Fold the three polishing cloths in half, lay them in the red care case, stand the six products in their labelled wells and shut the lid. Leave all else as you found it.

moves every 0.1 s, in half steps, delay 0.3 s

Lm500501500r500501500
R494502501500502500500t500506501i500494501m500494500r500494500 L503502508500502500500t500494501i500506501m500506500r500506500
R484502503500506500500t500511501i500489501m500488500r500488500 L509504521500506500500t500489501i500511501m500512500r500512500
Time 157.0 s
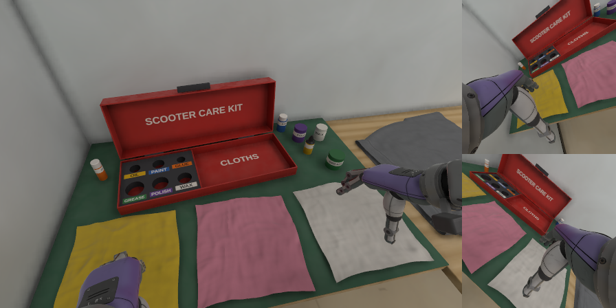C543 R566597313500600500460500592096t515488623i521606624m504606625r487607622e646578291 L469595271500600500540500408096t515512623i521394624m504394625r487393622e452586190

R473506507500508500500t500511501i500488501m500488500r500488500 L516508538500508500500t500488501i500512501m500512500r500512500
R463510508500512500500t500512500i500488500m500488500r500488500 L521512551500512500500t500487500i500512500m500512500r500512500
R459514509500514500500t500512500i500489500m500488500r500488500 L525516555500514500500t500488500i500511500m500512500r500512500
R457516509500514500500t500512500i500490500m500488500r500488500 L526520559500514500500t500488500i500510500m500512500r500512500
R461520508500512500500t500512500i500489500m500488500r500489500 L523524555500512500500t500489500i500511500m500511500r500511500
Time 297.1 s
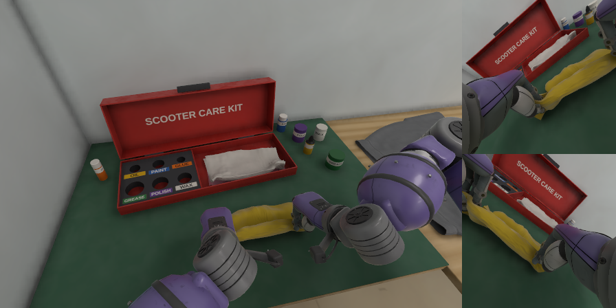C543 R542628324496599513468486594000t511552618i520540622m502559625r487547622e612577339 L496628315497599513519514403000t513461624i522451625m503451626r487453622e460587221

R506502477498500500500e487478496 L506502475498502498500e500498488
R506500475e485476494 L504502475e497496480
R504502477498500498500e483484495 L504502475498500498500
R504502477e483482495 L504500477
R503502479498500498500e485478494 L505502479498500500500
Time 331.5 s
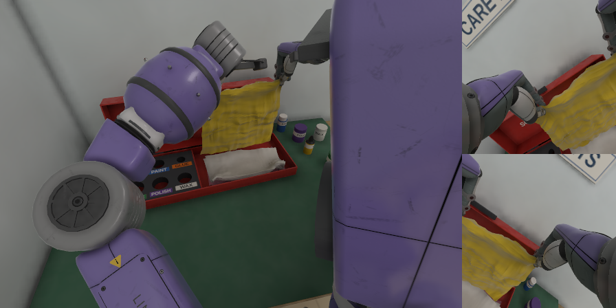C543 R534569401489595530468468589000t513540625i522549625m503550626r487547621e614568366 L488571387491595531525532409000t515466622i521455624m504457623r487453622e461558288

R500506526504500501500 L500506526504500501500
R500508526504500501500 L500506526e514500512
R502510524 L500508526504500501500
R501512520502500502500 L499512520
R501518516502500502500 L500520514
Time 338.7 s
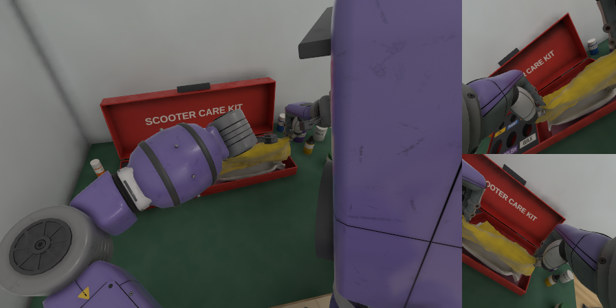C543 R541599375494598517467482593000t513541625i522549625m503550626r487547621e623576364 L496605364495598518526519405000t515466622i521455624m504457623r487453622e449570280

R493514521 L496510513
R494512523 L496510515
R494512523 L495510517
R495512521 L495510517
R495514519 L494510515e505502507
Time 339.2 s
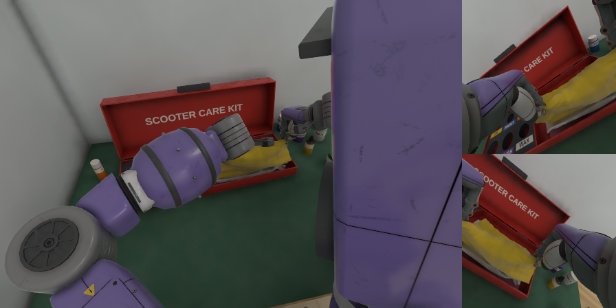C543 R540605379494598517467482593000t513541625i522549625m503550626r487547621e623579364 L495610366495598517526518405000t515466622i521455624m504457623r487453622e449573281

R493514519 L494512515e503500504
R493516519 L494510515
R495516519 L494512515
R495516519 L496512515
R495516519 L496512515
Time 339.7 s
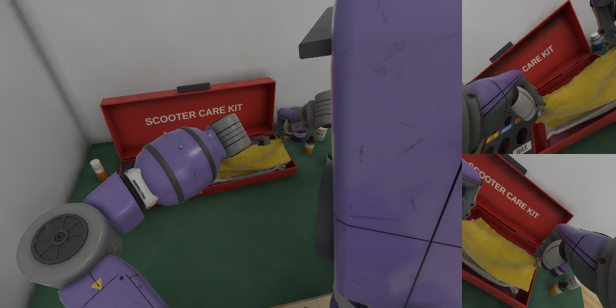C543 R538608385494598517467482593000t513541625i522549625m503550626r487547621e623581365 L493613371495598517526518405000t515466622i521455624m504457623r487453622e450574283

R495516519 L494512515
R495516519 L494512515
R495518517 L496512515
R495518517 L496512513
R495518517 L496512513
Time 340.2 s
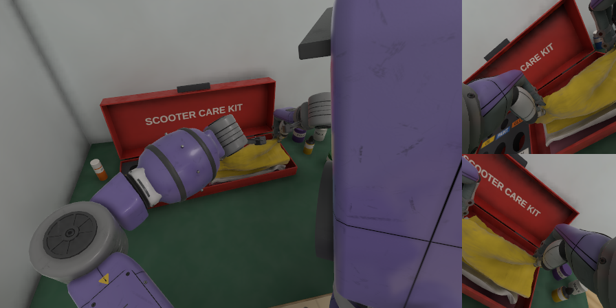C543 R537612390494598517467482593000t513541625i522549625m503550626r487547621e623582365 L492616375495598517526518405000t515466622i521455624m504457623r487453622e451576285

R495518517 L496512513
R495518517 L496514513
R495520517e494496501 L496514511
R495518517e498496500 L496514511
R494516515e498506502 L498512511
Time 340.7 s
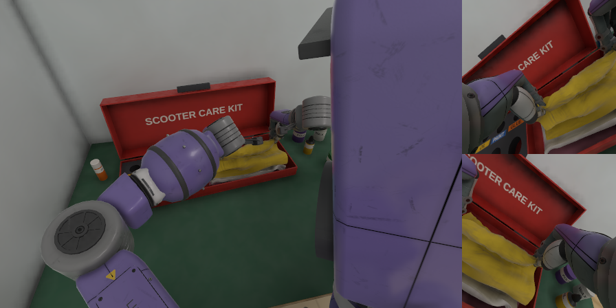C543 R535617395494598517467482593000t513541625i522549625m503550626r487547621e622584366 L491619378495598517526518405000t515466622i521455624m504457623r487453622e452578287

R496520513e498512502 L498514511
R496518513e498508502 L498510511
R496512511e496500501 L497506509e505494503
R497510509 L499508504e505494503
Le502498502
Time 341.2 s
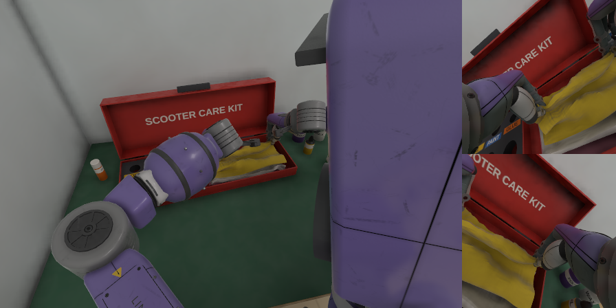C543 R534622399494598517467482593000t513541625i522549625m503550626r487547621e621585366 L490622381495598517526518405000t515466622i521455624m504457623r487453622e453581288

L500506500
hold
hold
hold
Lt505465482i497522487
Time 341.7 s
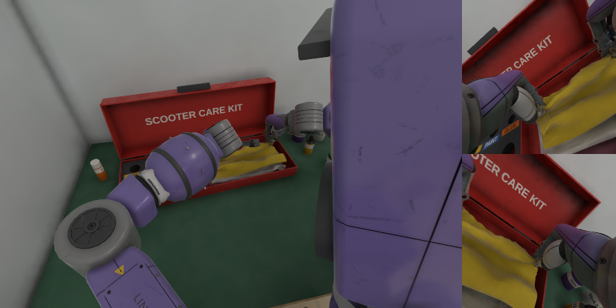C543 R534624400494598517467482593000t513541625i522549625m503550626r487547621e621586366 L490624382495598517526518405000t515466622i521455624m504457623r487453622e454581289

Rt506532483i497483491m501492494r500505501 Lt504473489i498512493m501501498r499495500
Rt503507496i499502499m501507499r500512501 Lt501492498i500491501m500487501r499485501
Rt502488500i499516501m501516500r500515501 Lt500506502i500482503m500482502r499483500
Rt503484501i499517500m502515500r500515500 Lt500510502i500479501m500480502r501489499
Rt502482501i499516499m501511500 Li499485500r501492499
Rt500493500i500506499m500504500 Li500494500
Rt500499500i500501500 Li500499500m500499500
Ri500498501
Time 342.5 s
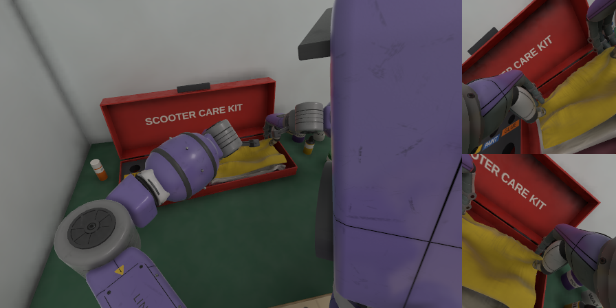C543 R534624400494598517467482593009t514537624i521559626m504561625r487561622e621586366 L490624382495598517526518405010t515466623i521442626m504442624r486438622e454581289

hold
Ri500499500 Lt500499500
hold
hold
R498492500t500495500i500505500m500505500r500505500 L498490502t500505500i500495500m500495500r500495500
